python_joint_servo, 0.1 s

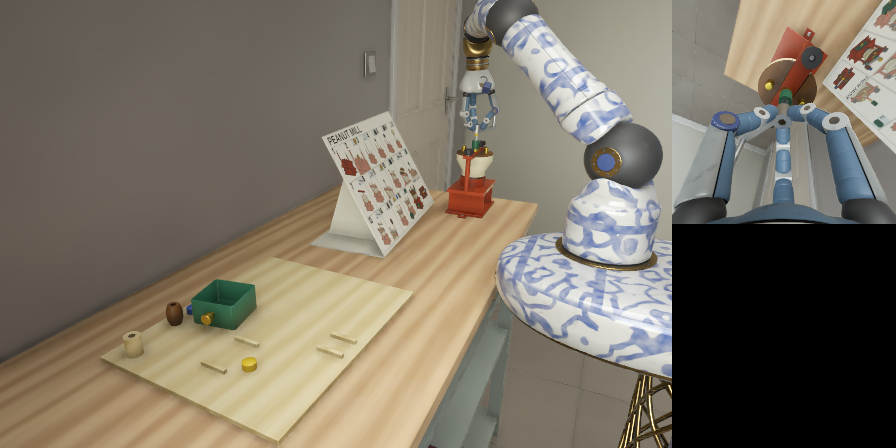R joints 24 46 -50 64 29 79 -68, 413 -453 243, -4 -10 -99, 100 0 -4, 15, tips 0 -17 146, 12 6 145, -14 7 146. Torso joints 581. Base. Camera 76 927 475, 46 -81 -35, -87 -49 -2
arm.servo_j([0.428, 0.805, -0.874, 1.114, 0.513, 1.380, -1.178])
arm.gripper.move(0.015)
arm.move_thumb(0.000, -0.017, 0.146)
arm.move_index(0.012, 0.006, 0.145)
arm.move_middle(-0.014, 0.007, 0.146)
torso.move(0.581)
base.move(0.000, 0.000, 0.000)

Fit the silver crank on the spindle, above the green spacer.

arm.servo_j([0.430, 0.776, -0.844, 1.147, 0.490, 1.343, -1.313])
arm.gripper.move(0.000)
arm.move_thumb(-0.001, 0.004, 0.135)
arm.move_index(-0.006, -0.007, 0.133)
arm.move_middle(0.010, -0.007, 0.129)
